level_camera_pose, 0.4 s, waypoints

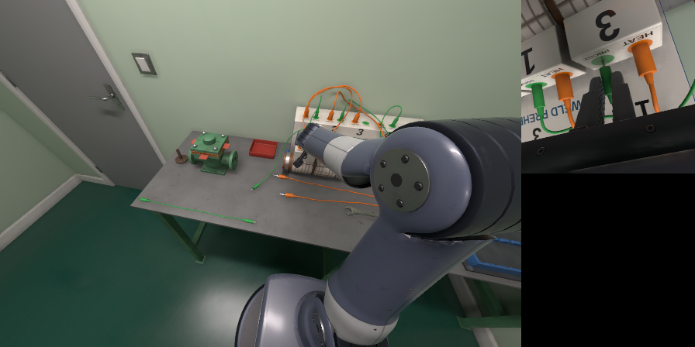R 206 434 548, 28 64 71, -93 -1 38, 11. Base. Head 12 48. Camera 1453, 0 74 67, 100 0 0
R551608387528564571407499538011 B500500500 E500500

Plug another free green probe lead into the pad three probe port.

R552611387528565571407499538000
